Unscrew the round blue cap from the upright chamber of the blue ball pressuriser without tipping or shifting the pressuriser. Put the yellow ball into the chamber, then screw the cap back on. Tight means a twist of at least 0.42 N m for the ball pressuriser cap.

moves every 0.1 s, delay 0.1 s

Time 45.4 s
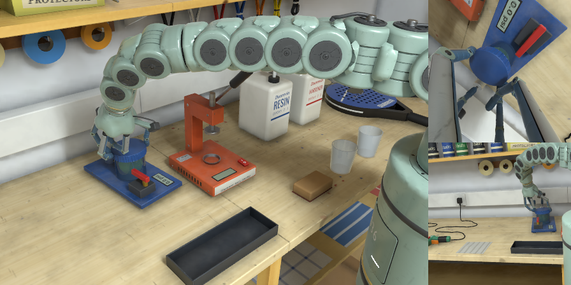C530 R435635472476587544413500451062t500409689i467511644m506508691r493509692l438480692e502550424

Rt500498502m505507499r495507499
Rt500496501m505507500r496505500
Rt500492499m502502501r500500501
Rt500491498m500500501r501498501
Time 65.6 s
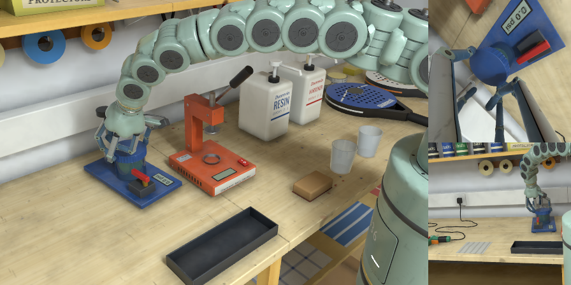C530 R436636470468587537425500434059t500410689i467511644m505507691r495507692l438480692e508544429

hold
hold
R495501503500512500500
R492501505500521500500e481528490
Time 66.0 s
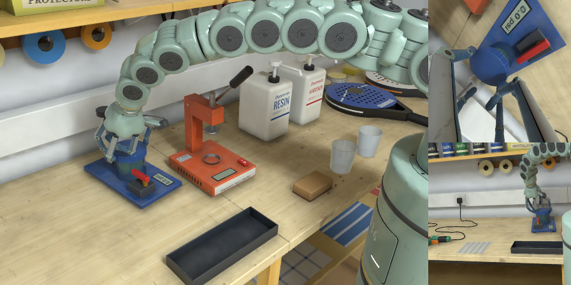C530 R436636470468587538423500436059t500410689i467511644m505507691r495507692l438480692e508544429

R494501504501517500500e484522488
hold
hold
R500501502
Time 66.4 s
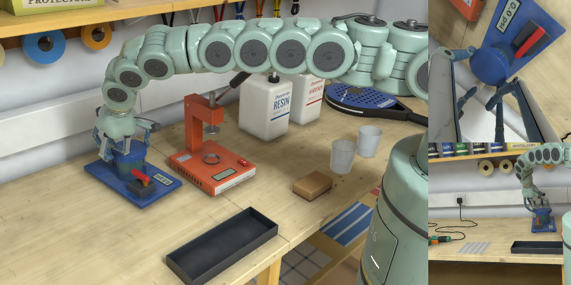C530 R435636471475587543414500450059t500409689i467511644m505506691r495507691l438480692e503551426

R499501502500502500500t500494500m506509500r495507500
Rt500497501m505507499r494508499
Rt500498502m505507499r495507499
R500500500t500496501m504506500r496506500
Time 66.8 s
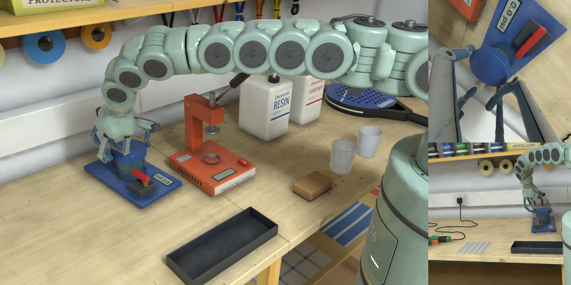C530 R435636472475587543413500450071t500406689i467511644m509512690r491513691l438480692e503552426

Rt500492499m502502501r500500501
Rt500491498m500500501
Rt500494499
hold
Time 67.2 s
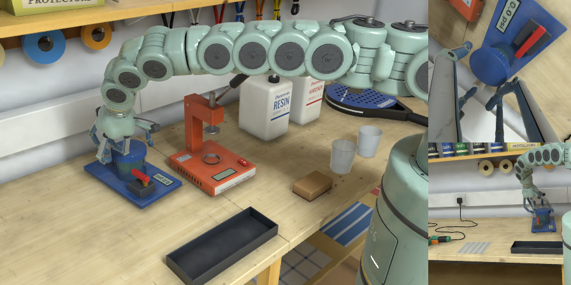C530 R435636472476587544413500451080t500397689i467511644m511515691r490514691l438480692e503552426

Rt500501501
Rt500502502r500501500
Rm500500501
Rt500501501
Rt500501500
R500498500
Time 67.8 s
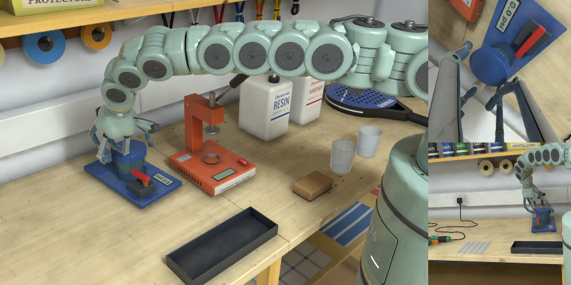C530 R435636472476587544413500451080t500398691i467511644m511515692r490514691l438480692e503552426

R502490498499500499500
R506480495498500499500
R515475487497500499500
R526476479496500497500e515455490
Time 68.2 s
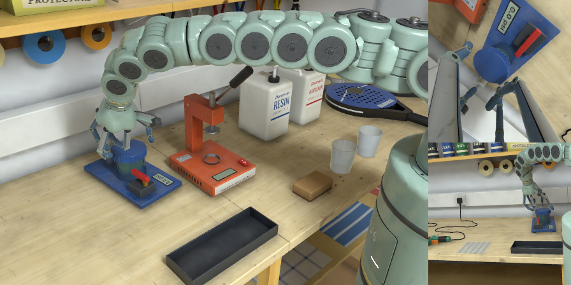C530 R438629469476588541413499451079t500398690i467511644m511514692r489515691l438480692e505543425

R535479473495500496500e518453485
R538481471494500496500
R539483469494501496500
R536485470494501496500
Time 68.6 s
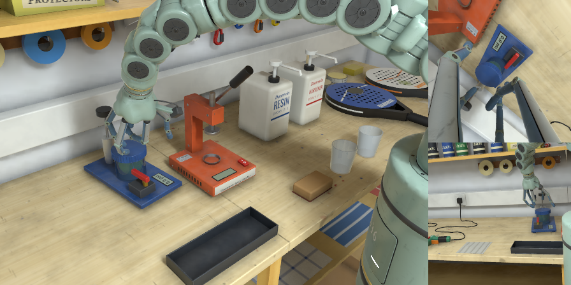C530 R452622459478590537413499451079t500398690i467511644m511514692r489515691l438480692e511527419

R528490476495500496500
R520494483496500496500
R509497491
R503500496
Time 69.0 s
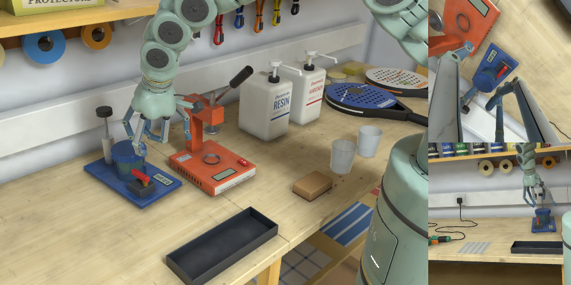C530 R463618450481593531413499451079t500398690i467511644m511514692r489515691l438480692e518515411

hold
hold
hold
hold
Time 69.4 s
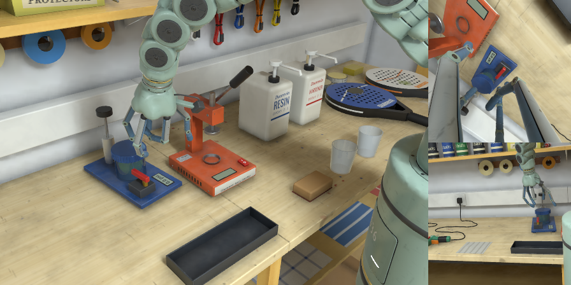C530 R463618450483593531413500451079t500398690i467511644m511514692r489515691l438480692e518515411

hold
hold
hold
hold
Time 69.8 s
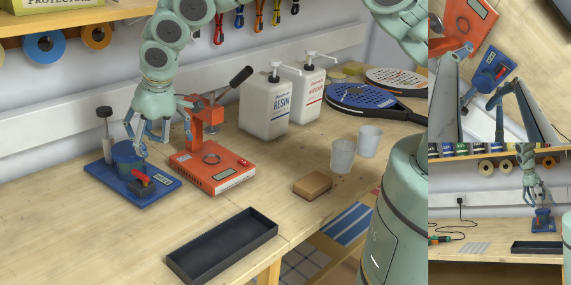C530 R463618450483593531413500451079t500398690i467511644m511514692r489515691l438480692e518515411

hold
hold
hold
hold
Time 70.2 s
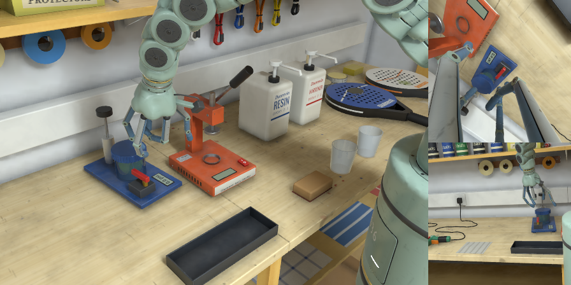C530 R463618450483593531413500451079t500398690i467511644m511514692r489515691l438480692e518515411

done
